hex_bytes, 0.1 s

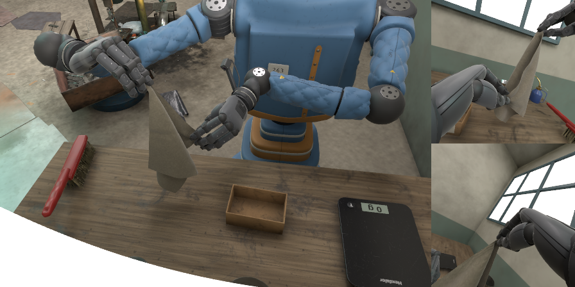R -144 318 476, 73 54 -42, 43 -84 -34, 0, tips 16 42 124, 24 52 125, 6 49 126, -13 48 121. L -62 502 523, -82 48 -31, -15 35 93, 0, tips 16 -39 124, 24 -51 125, 6 -49 125, -13 -48 121. Camera 1478, -3 71 71, 100 4 0

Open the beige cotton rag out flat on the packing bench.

7AD7DF7E0875799873FFF8008008008008008008008008008008008007FF7927BA7E97B28B7FED800800800800800800800800800800800800
